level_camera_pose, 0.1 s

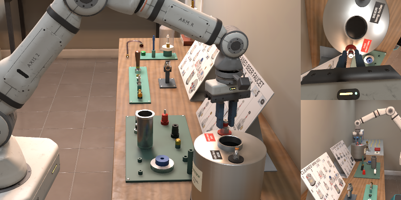R 204 534 1063, 1 100 -1, -94 1 -33, 23. Camera 1556, 0 40 91, 100 -1 0
R551633516501600499406501467023

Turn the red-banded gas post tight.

R551633516501600499406501467000
